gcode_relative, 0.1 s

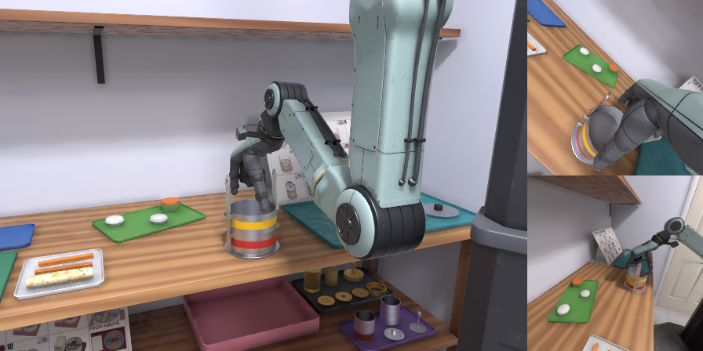R 451 -197 130, -1 -1 -100, 92 -38 0, 83, tips 20 -13 148, 20 126 148, 8 53 96, -13 48 85. Base. Camera -114 542 433, 56 -79 -26, -82 -58 1

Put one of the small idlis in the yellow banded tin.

G91 G1 X0.0 Y0.0 Z0.0 A0.0 B0.0 C0.0 S83.3
M100 (ring) -0.2 1.4 -4.9
